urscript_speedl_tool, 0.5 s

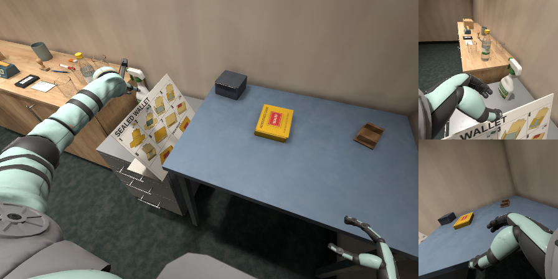R 292 507 124, -63 40 67, 73 -2 69, 70, tips 13 -2 104, 18 81 105, 3 81 105. L -325 480 662, 43 68 59, 90 -26 -35, 36, tips 13 -15 105, 17 -63 106, 3 -64 105. Base. Head 23 45. Camera 1396, -3 77 64, 100 4 0

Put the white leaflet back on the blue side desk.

speedl(in_tool([0.000, 0.000, 0.000, 0.00, 0.00, 0.00]), a=5) # right
rq_move(33) # right
set_thumb([0.000, 0.000, 0.000]) # right
set_index([0.000, 0.000, 0.000]) # right
set_middle([0.000, 0.000, 0.000]) # right
speedl(in_tool([-0.050, 0.004, 0.067, 0.00, 0.00, 0.00]), a=5) # left
rq_move(172) # left
set_thumb([0.000, -0.012, -0.002]) # left
set_index([0.000, 0.012, -0.001]) # left
set_middle([0.000, 0.010, 0.001]) # left
set_base([0.000, 0.000, 0.000])
set_head([0.00, 0.00])
